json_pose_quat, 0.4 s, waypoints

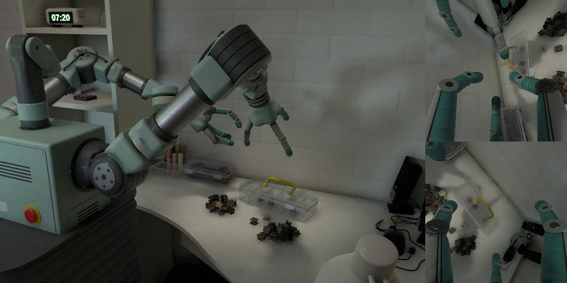R 484 -442 246, 56 -14 -82, 17 -94 29, 142, tips 0 -82 147, 71 41 147, -71 41 147. L 496 -303 233, 43 -74 -52, -88 -21 -43, 54, tips 0 35 147, 30 -17 146, -30 -18 146. Camera -607 -742 587, 87 40 -30, 42 -91 0
{"right": {"position": [0.484, -0.442, 0.246], "rotation": [0.114, 0.945, 0.126, 0.280], "gripper": 0.142, "thumb": [0.000, -0.082, 0.147], "index": [0.071, 0.041, 0.147], "middle": [-0.071, 0.041, 0.147]}, "left": {"position": [0.496, -0.303, 0.233], "rotation": [0.126, 0.616, -0.617, 0.473], "gripper": 0.054, "thumb": [0.000, 0.035, 0.147], "index": [0.030, -0.017, 0.146], "middle": [-0.030, -0.018, 0.146]}}

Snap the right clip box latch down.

{"right": {"position": [0.484, -0.442, 0.140], "rotation": [0.113, 0.945, 0.126, 0.279]}, "left": {"position": [0.495, -0.303, 0.127], "thumb": [0.000, 0.036, 0.146], "index": [0.030, -0.018, 0.146]}}
